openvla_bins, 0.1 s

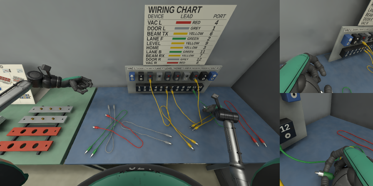R 461 112 655, -21 22 95, 93 -26 26, 2, tips 18 33 108, 21 55 110, 7 45 62, -10 43 55, -22 42 50. L -291 -19 545, 73 60 31, -24 66 -71, 11, tips 17 -28 106, 17 -66 108, 6 -43 74, -10 -40 66, -22 -39 60. Base. Head 0 45. Camera 595, 0 -70 -72

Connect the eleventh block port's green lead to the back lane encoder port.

129 132 119 126 130 133 0 128 128 128 128 128 128 128 128 128 128 128 128 128 128 128 128 128 128 128 128 128 30 128 128 128 128 128 128 128 128 128 128 128 128 128 128 128 128 128 128 128 128
